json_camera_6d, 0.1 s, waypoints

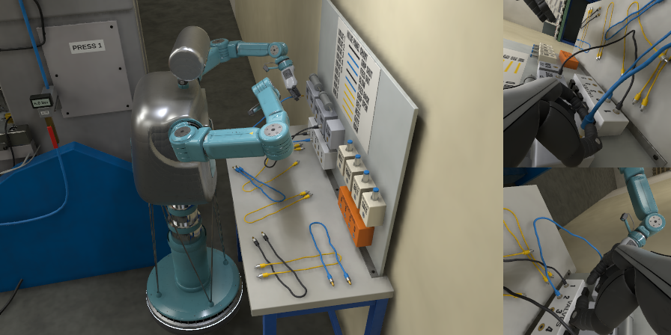R 118 -198 1860, 52 64 57, -13 -60 79, 11, tips 17 28 107, 17 66 108, 7 43 74. L 200 -299 2082, 47 68 57, -9 -60 79, 2, tips 19 -34 106, 19 -57 108, 7 -45 62. Base. Camera 1245, -2 -79 -61
{"right": {"position": [0.118, -0.198, 1.860], "rotation": [-0.847, 0.480, 0.228, -0.129, -0.602, 0.788], "gripper": 0.011, "thumb": [0.017, 0.028, 0.107], "index": [0.017, 0.066, 0.108], "middle": [0.007, 0.043, 0.074]}, "left": {"position": [0.200, -0.299, 2.082], "rotation": [-0.879, 0.425, 0.218, -0.094, -0.601, 0.794], "gripper": 0.002, "thumb": [0.019, -0.034, 0.106], "index": [0.019, -0.057, 0.108], "middle": [0.007, -0.045, 0.062]}, "base": [0.000, 0.000, 0.000]}

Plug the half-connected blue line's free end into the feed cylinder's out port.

{"right": {"position": [0.118, -0.199, 1.861], "rotation": [-0.846, 0.480, 0.232, -0.126, -0.603, 0.788], "gripper": 0.012, "thumb": [0.017, 0.028, 0.107], "index": [0.017, 0.066, 0.108], "middle": [0.007, 0.043, 0.074]}, "left": {"position": [0.208, -0.295, 2.077], "rotation": [-0.895, 0.394, 0.208, -0.086, -0.611, 0.787], "gripper": 0.000, "thumb": [0.020, -0.041, 0.103], "index": [0.020, -0.049, 0.103], "middle": [0.007, -0.044, 0.063]}, "base": [0.000, 0.000, 0.000]}
